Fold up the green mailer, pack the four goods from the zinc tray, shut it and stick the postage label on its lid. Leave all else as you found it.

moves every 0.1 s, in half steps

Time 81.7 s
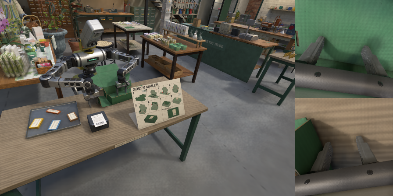C534 R405701504504600502419505442048e330646499 L455701557497600504419500441075e481644622

R509512504491500515500
R513506506497500505500
R514498507506500492500
R513490506513500482500
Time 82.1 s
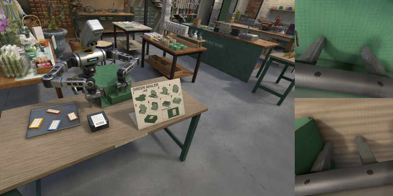C534 R407701505504600502419504442048e334646499 L455701557497600504419500441075e481644623

R513488506516500475500
R511490505515500472500
R513490506513502468500e454504505
R515490509511502468500e451500506
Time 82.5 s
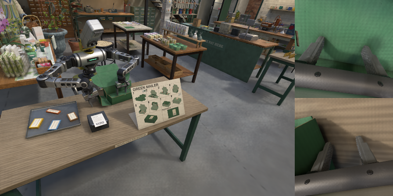C534 R408699506524597511421526444048e325647500 L455701557497600504419500441075e481644623

R519490511513502467500
R520490514513502467500
R524488515513504467500
R526488519513504468500
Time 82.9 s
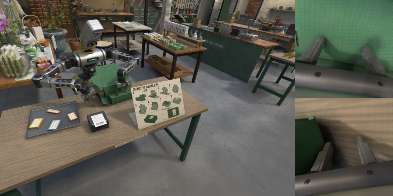C534 R411696508546587518429548449048e315648502 L455701557497600504419500441075e481644623

R528488520513506468500
R525488516510506469500
R517492510507504481500
hold
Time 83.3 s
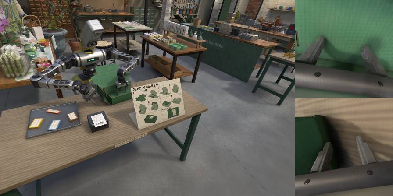C534 R415693511560577521436562455048e310650503 L455701557497600504419500441075e481644623

R503500499501500498500
hold
hold
R515494509501504487500
